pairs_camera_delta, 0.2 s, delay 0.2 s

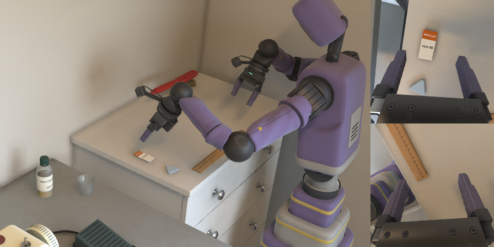R 187 -86 2022, -46 87 17, -60 -45 67, 68. L -101 26 1821, -51 62 60, 46 -40 80, 68. Camera 1017, 10 -87 -49

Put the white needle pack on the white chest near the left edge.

R: position x=+0 y=+0 z=+0 | L: position x=+24 y=-23 z=-15 rotation rx=+1.0 ry=-3.7 rz=-1.0 grip=+1
